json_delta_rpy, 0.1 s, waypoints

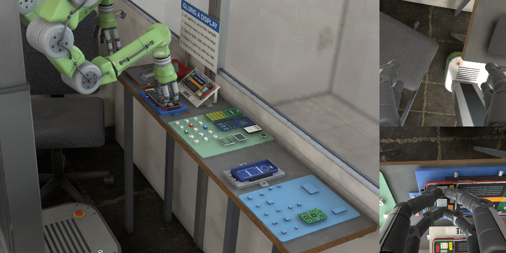R 415 -125 33, 17 0 -99, 0 100 0, 1, tips 18 -7 146, 18 10 146, -18 5 145, -18 -4 145. L 352 314 79, 0 0 -100, 12 -99 0, 126, tips 18 74 147, 18 -74 147, -18 -74 147, -18 74 147. Base. Camera -406 -1742 961, 43 76 -49, 88 -47 5

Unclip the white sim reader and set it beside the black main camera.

{"right": {"position": {"x": -0.1, "y": -0.6, "z": -0.5}, "rotation": {"roll": -0.3, "pitch": 0.1, "yaw": -0.7}, "grip": 0.00, "thumb": {"thumb_x": 0.0, "thumb_y": 28.1, "thumb_z": -19.0}, "index": {"index_x": 0.0, "index_y": -40.3, "index_z": -28.6}, "middle": {"middle_x": 0.0, "middle_y": -37.0, "middle_z": -28.0}, "ring": {"ring_x": 0.0, "ring_y": 36.9, "ring_z": -28.9}}, "left": {"position": {"x": 0.4, "y": 1.0, "z": -0.5}, "rotation": {"roll": 0.0, "pitch": 0.0, "yaw": -0.5}}, "base": {"forward": -0.3, "left": -0.2, "turn_left": 0.0}}
